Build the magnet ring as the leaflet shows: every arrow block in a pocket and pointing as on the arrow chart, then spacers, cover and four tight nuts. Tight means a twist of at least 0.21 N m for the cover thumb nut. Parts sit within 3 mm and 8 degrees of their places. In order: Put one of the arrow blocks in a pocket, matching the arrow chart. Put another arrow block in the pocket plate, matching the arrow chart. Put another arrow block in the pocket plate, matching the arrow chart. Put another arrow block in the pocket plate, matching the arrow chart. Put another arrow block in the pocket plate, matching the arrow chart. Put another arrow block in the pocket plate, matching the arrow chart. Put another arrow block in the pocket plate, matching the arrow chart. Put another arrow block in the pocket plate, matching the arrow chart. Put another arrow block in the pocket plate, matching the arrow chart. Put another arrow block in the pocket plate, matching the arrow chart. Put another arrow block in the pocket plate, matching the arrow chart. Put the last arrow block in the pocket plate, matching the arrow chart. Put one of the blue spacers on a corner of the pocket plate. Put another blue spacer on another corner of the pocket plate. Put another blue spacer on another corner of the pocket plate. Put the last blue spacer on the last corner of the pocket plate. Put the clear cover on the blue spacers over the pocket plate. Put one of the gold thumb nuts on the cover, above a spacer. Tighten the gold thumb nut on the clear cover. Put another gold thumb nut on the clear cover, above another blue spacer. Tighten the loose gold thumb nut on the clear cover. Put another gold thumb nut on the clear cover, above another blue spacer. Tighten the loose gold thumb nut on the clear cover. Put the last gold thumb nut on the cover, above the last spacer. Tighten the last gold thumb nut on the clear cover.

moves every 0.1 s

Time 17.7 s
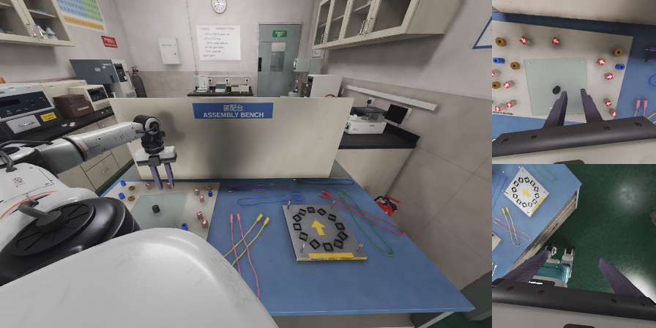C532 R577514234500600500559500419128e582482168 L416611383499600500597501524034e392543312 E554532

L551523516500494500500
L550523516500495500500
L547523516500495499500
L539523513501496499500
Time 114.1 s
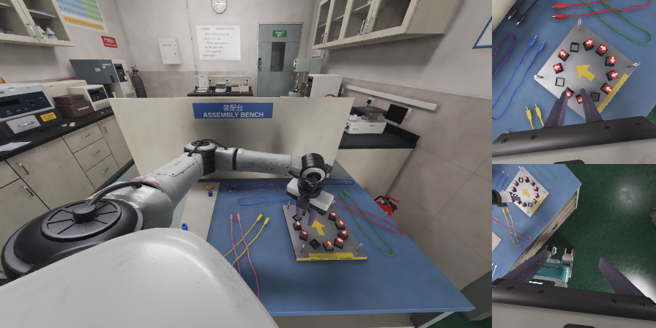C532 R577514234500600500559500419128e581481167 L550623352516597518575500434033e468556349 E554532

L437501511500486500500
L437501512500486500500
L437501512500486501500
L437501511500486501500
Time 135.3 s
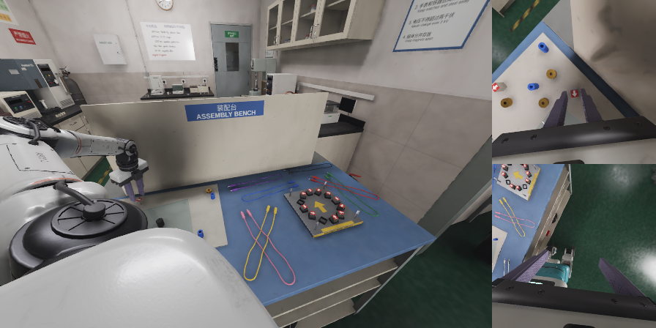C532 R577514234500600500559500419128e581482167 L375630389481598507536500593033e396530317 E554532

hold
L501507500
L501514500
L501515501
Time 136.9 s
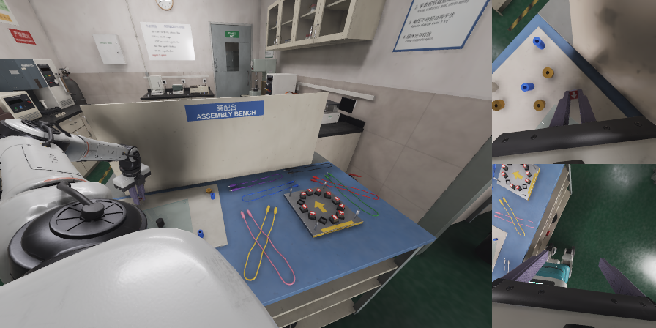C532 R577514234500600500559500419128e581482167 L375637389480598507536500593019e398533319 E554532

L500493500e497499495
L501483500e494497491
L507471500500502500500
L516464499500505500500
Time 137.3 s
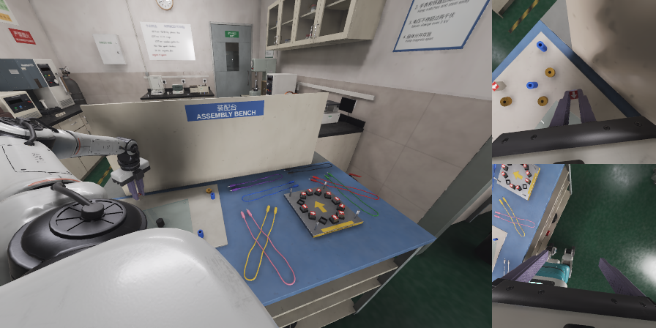C532 R577514234500600500559500419128e581482167 L378627389481598508538500592019e396531316 E554532

L532472500500510500500
L548484501500514500500
L558494501499517500500
L561499500499518499500e503499504
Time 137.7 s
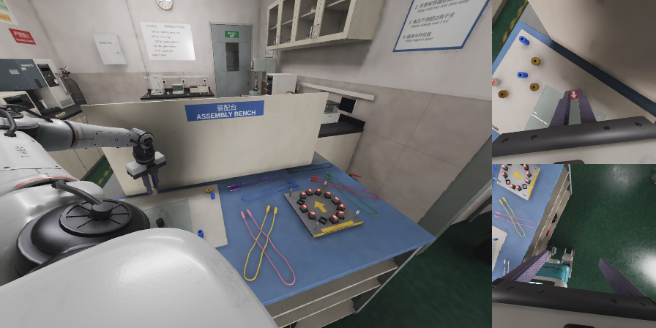C532 R577514234500600500559500419128e581482167 L399621389482598512558501581019e395525313 E554532

L562500500500519499500e503504506
L562500501500519499500e505505509
L562500500500519499500e509506515
L562500500500519500500e510508516
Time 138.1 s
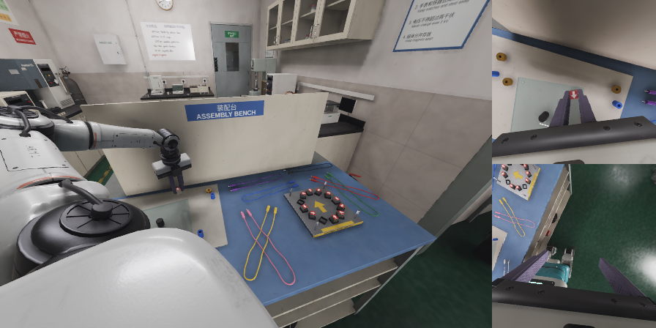C532 R577514234500600500559500419128e581482167 L427621389487598517579500561019e397527318 E554532

L562500500500518500500e513510519
L562500500500518499500e515514521
L562500500500519500500
L563500501500519500500
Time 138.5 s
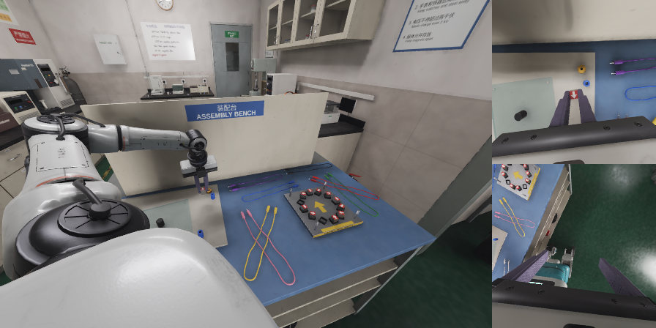C532 R577514234500600500559500419128e581482167 L454621389492598520593500536019e404533327 E554532

L562501500500519499500
L562500500500519499500
L562499499500518500500
L562499500500518500500
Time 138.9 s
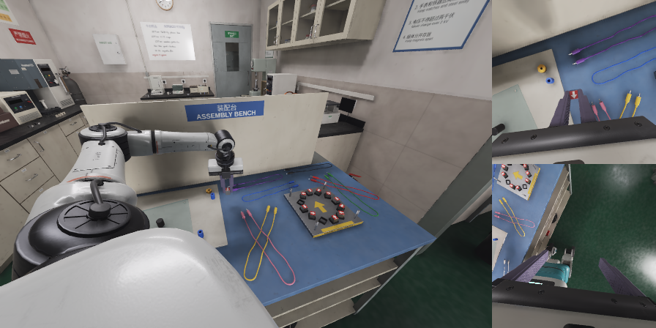C532 R577514234500600500559500419128e581482167 L482621389498598520600500508019e417541338 E554532

L562500500501519499500
L562500499501519499500
L562499500500519499500
L562500500500519500500
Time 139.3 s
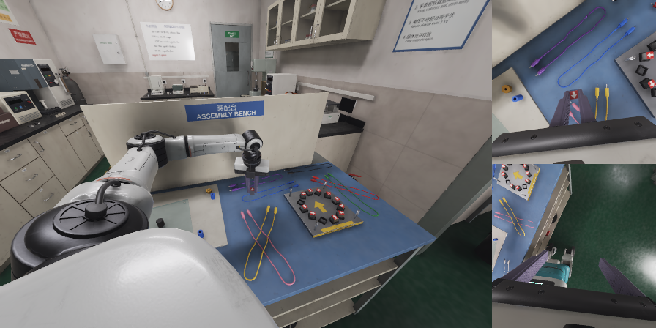C532 R577514234500600500559500419128e581482167 L509621389504598520598500479019e435550346 E554532

L563500499501518500500
L563499499501518499500e551508508
L562499499501519499500e550505504
L561499499501519499500e554504501
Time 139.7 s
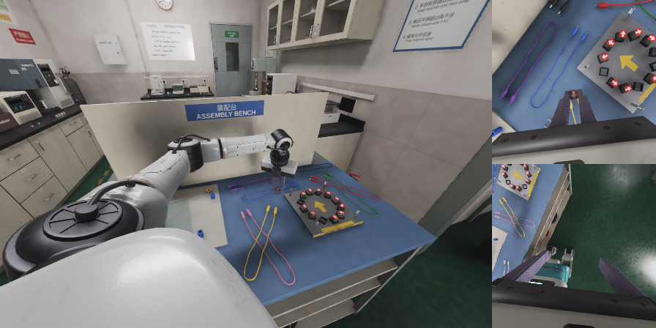C532 R577514234500600500559500419128e581482167 L537621388510598518588500452019e457554349 E554532

L560500499501518499500
L557500500501517499500
L545506500501514500500
L532512500501509500500
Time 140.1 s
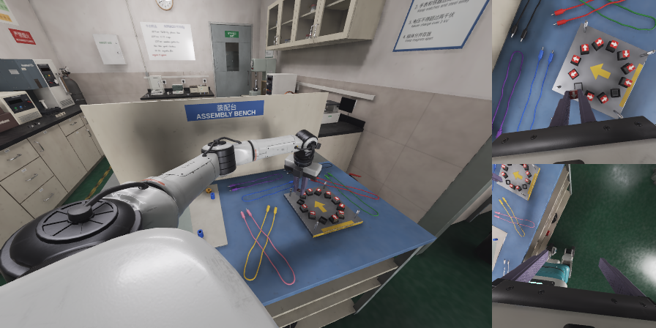C532 R577514234500600500559500419128e580481167 L559622388513598515574500433019e481555346 E554532

L517514501501505499500
L505513501
L500508500
hold
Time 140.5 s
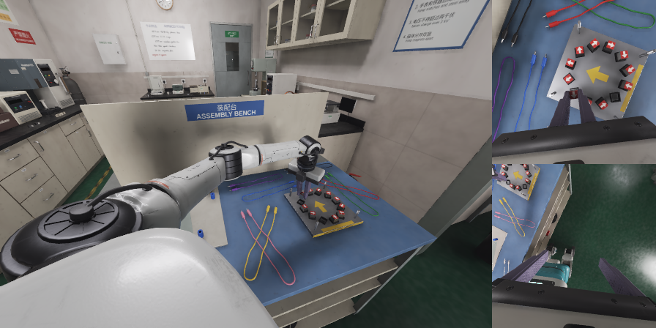C532 R577514234500600500559500419128e581481167 L563627388515598516572500431019e485557344 E554532

hold
hold
L499504500
L499508500499500500500
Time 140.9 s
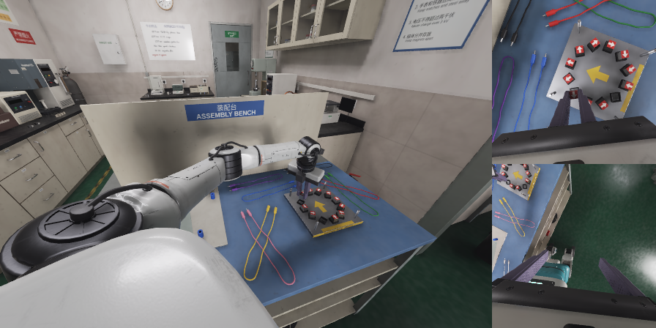C532 R577514234500600500559500419128e581481167 L562627388515598516572500431019e485557344 E554532

L500510499
L500510499
L500509500
L500508500
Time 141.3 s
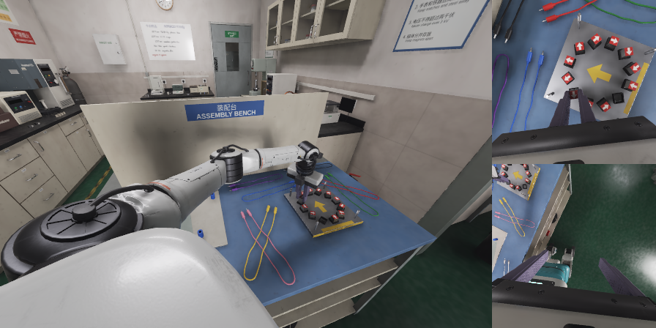C532 R577514234500600500559500419128e581481167 L562632388515598515572500431019e486559344 E554532

L500507500
L500506500
L500504500
hold
hold
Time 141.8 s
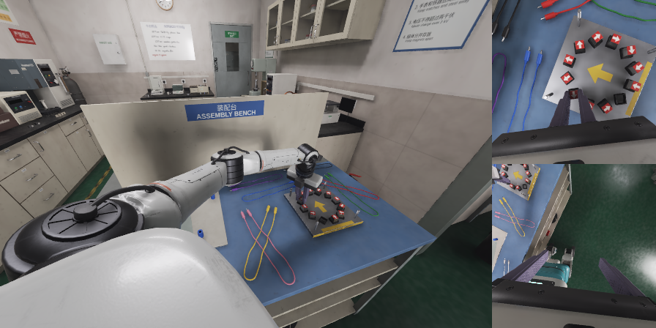C532 R577514234500600500559500419128e581482167 L562634388515598515572500431019e486560343 E554532

L499501500500500500514
L499501500500500500508
hold
L500501500
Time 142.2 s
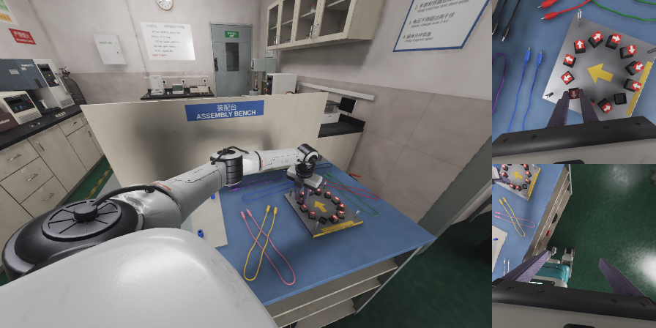C532 R577514234500600500559500419128e581481167 L562635388514598515572500431033e486560343 E554532

hold
hold
L500498500
L500491500
